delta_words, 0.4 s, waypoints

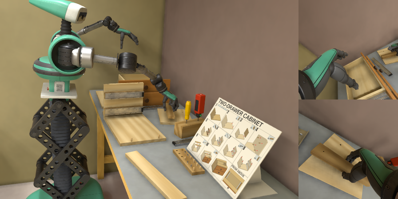R 161 591 1710, -3 100 0, 100 3 6, 35, tips 16 21 124, 24 70 126, 6 70 126, -10 43 56, -22 41 51. L -129 233 2013, 29 95 -9, -92 26 -28, 96, tips 15 12 123, 21 -106 124, 4 -106 125, -13 -107 122, -28 -104 102. Base. Camera 646, 2 30 95, 100 -5 0

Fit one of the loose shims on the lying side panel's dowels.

R left 1 down 4 tipaway 0 close 15t501521495i499490498m500490497r500500500l500500500 L right 0 B500500500
